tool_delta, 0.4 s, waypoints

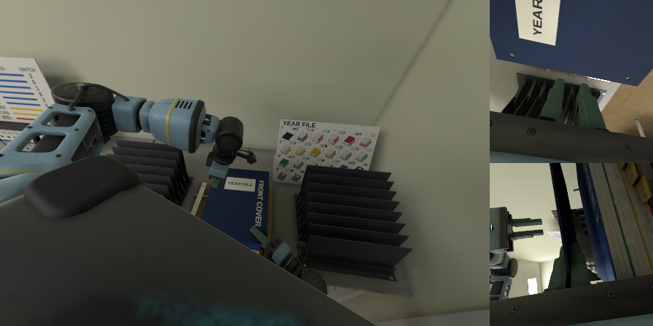R 30 561 244, -68 0 73, 1 100 1, 3. L -97 466 377, -28 96 4, -14 0 -99, 21. Base. Head 30 45. Camera 682, 0 71 71, 100 0 0

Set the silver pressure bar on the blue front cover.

R498507499500500501497 L503501507500498500500 B500500500
